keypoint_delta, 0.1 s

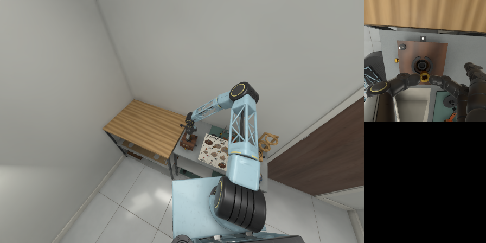R 79 1048 689, 2 100 4, 41 -5 91, 17, tips 0 -22 158, 30 101 173, 0 18 160, -30 100 174. Base. Camera 1186, 0 77 64, 100 0 0

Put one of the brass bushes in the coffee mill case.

R493520497504499511492501485t500503499i500500500m500495498r500500500 B500500500
